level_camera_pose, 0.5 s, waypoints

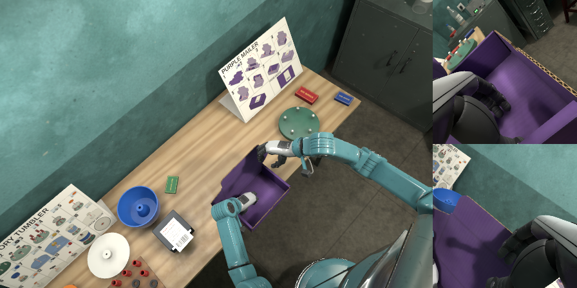R 67 1001 429, -30 95 -8, -84 -23 49, 32, tips 15 23 124, 21 70 125, 4 71 125. L -10 1250 336, 1 100 0, -70 0 -72, 43, tips 16 -18 124, 21 -76 125, 4 -76 125. Base. Camera 2067, -10 89 45, 99 11 0
R517750357470595492416477549032t500500500i500500500m500500500 L498812334501600500430500428043t500500500i500500500m500500500 B500500500

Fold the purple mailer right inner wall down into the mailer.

R504740367461592494432476570033m500501500 L497816333501600498430499428044t499500501i501499501m500500501
